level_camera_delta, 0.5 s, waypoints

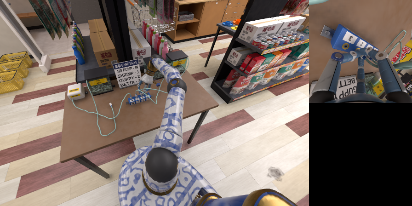R -92 660 652, -38 84 -38, -76 -52 -39, 6, tips 0 -7 143, 10 0 145, -12 9 146. Camera 1518, 0 77 64, 100 0 0

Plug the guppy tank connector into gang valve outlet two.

R498515500500500500494t500509495i481495489m519488488
